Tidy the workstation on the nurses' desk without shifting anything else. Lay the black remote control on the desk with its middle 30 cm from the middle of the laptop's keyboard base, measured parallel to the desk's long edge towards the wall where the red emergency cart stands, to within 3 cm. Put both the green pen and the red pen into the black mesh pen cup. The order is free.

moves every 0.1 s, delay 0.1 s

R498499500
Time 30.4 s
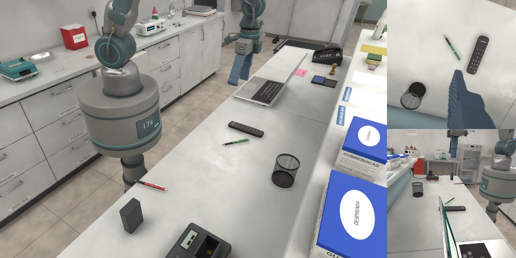C536 R548601464500600500555500584090e468488481

R496500498499500501500
R492503494497499503500
R485507490495498506500
R479510485493498510500
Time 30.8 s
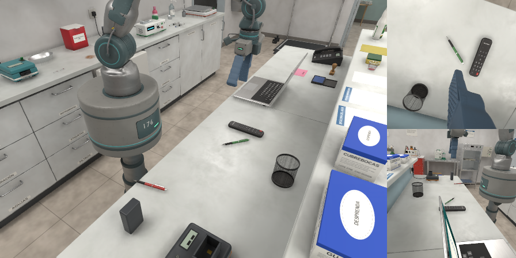C536 R546602462497600497554504584090e468488481

R474513481492497512500
R472515479491497514500
R470515478490497514500
R470515478489496515500
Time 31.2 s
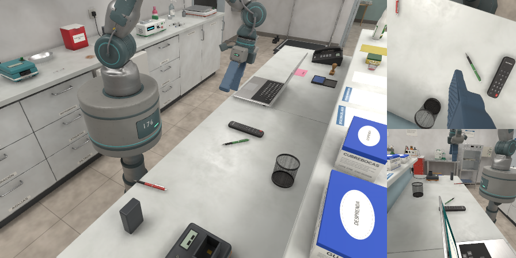C536 R536608455480597486549523584090e472490480

R470515478489496515500
R471515478489496514500
R470515478489497514500
R470514478489497515500
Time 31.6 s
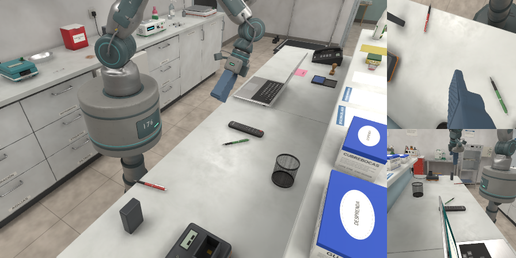C536 R524615446462588470537544582090e479494479

R471514478489497515500
R471514478489496514500
R472514480490496513500
R474512481491497513500
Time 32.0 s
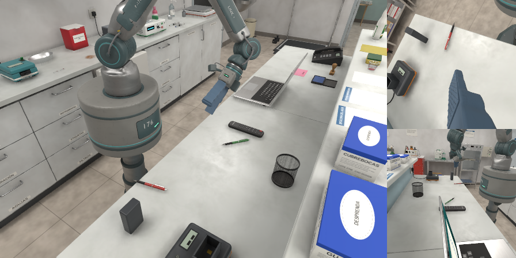C536 R512622437447572456522562575090e487500478

R478509484492498511500
R484507488494498508500
R490503494497498504500
R495501498
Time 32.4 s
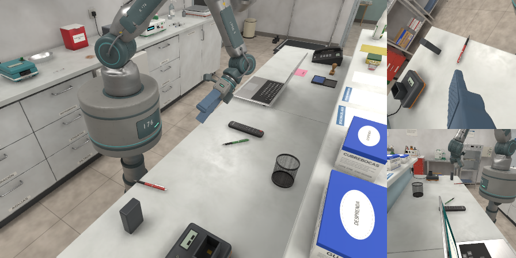C536 R505626431439560448510571569090e495506476

hold
R499499500500500500500
R499499500500500500494
R497501499501501501500
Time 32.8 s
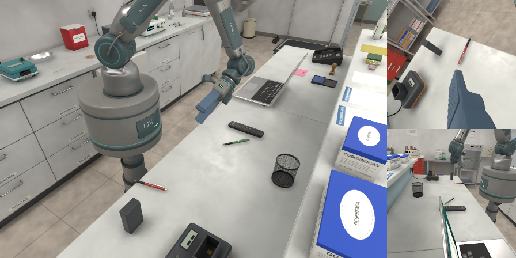C536 R504626431439559447510572569090e495507476

R493504496504502502481
R487508493508503504500
R482511490511504505484
R478514487513505507500
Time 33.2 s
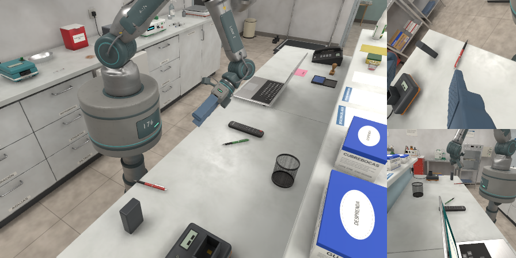C536 R501628429435560454509567574067e496508473

R477516486514506508485
R476517486515506508500
R476517486516506508488
R476516486516506508500
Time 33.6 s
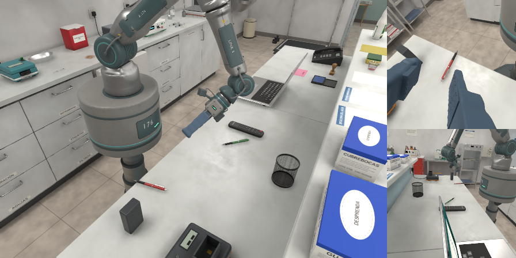C536 R492635423425560472509551586039e497513462

R475516486515506508493
R475516486515506508500
R475517486515506508500
R476517485515505508500
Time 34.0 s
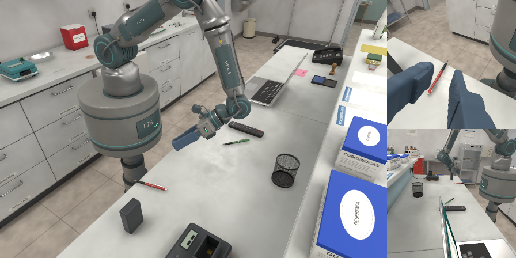C536 R482643417417555493513531594026e498522448

R475517486515505508500
R475517485515506508500
R475517485515506508497
R476517485515506508500
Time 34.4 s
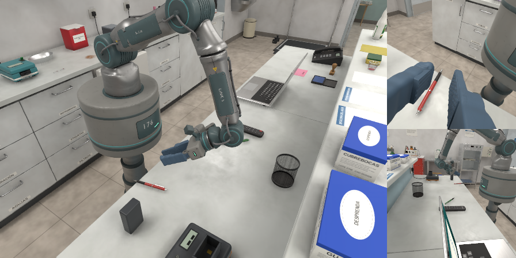C536 R472650411411545511518512598026e497535433

R477518487515505508500
R481521489513504507500
R486525493510503506500
R492525497507502504500
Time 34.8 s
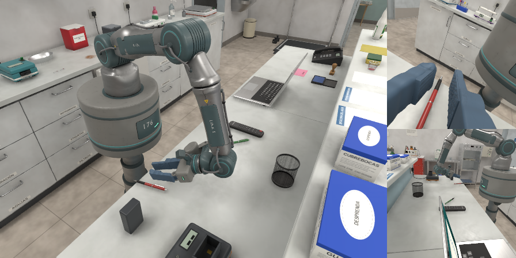C536 R464659405409531526525494597023e495551420

R496522500504501503500
R499514501502501501500
R499506502
R499500501500500500500
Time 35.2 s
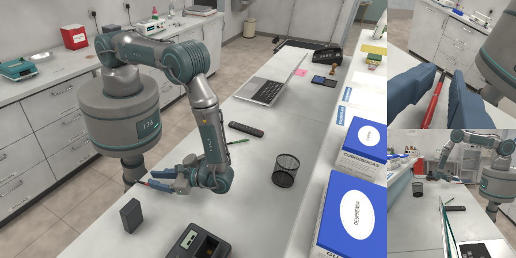C536 R462667405408526530528489595023e494564416

hold
hold
R500500501
R498502501
R497503501
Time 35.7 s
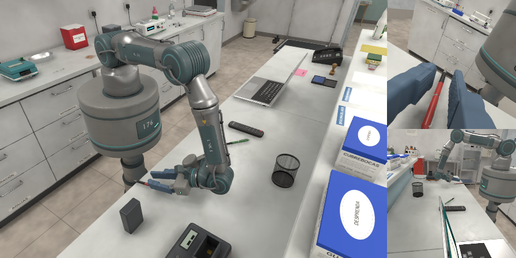C536 R462667404408526530528489595023e494565416

R497503500
R498504500
R498505501
R499505501
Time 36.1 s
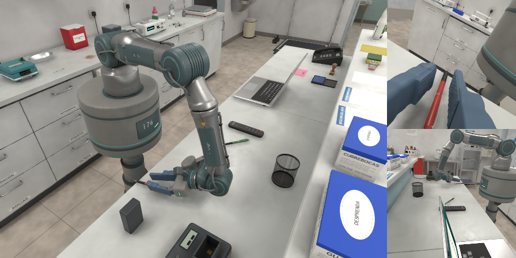C536 R461669404408526530528489595023e494567415

R500504501
R500504502
R499504502
R499505502
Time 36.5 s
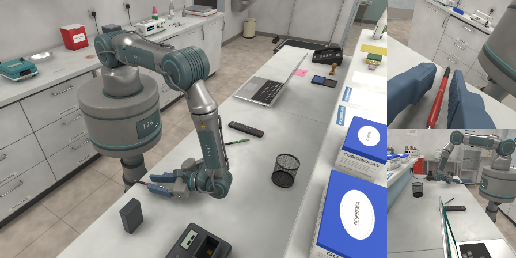C536 R461672404408526530528489595023e494569415

R500505501
R500504501
R500504501
R499504502
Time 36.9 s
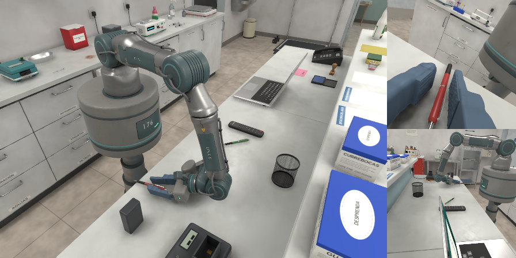C536 R461674404408526530528489595023e494571415

R500499501
hold
hold
R499499502
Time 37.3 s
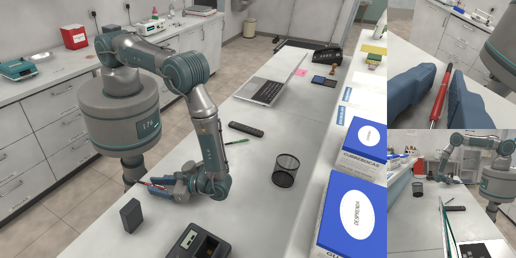C536 R461674404408526530528489595023e494572415

hold
hold
R497499497500500500497
R496499493
R497501494500500500489
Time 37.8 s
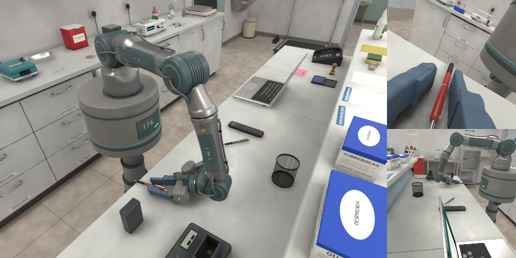C536 R461674403408526530528489595023e494572415

R499502499500500500479
hold
hold
hold
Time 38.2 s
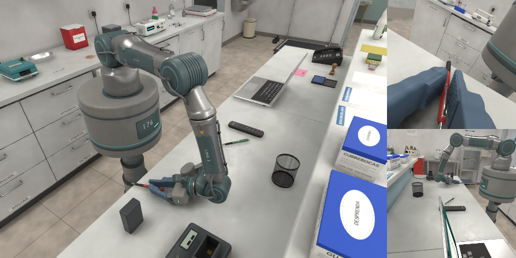C536 R460675402408526530528489595008e493573414

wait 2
R500492501
R500482501
R502470501498501498500
R506464503496503496500
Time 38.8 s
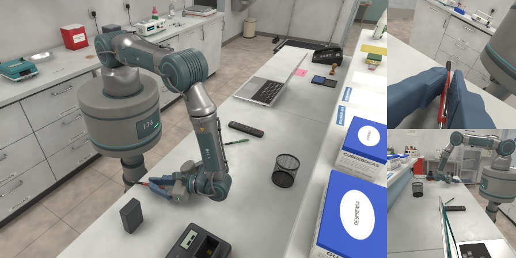C536 R461671402408526530528489595008e493570414

R524468504493506493500
R542477505491509491500
R553482506489510490500
R554483506488510489500
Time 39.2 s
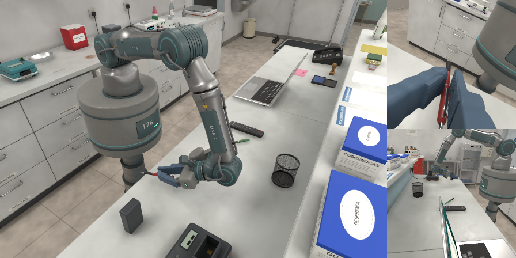C536 R473659403415539534535496593008e493555418

R554482506488510488500
R555482506488511487500
R555482506488511487500
R555482505488511488500
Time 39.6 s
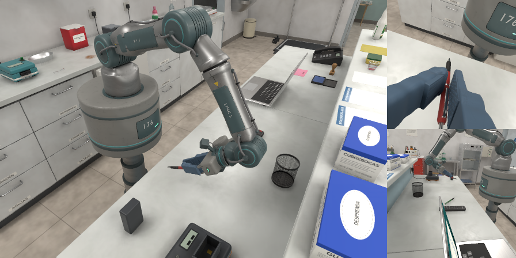C536 R495652404428559537548505587008e495545424

R555483505489510488500
R555483505489510488500
R555482505488510488500
R555481504488511487500
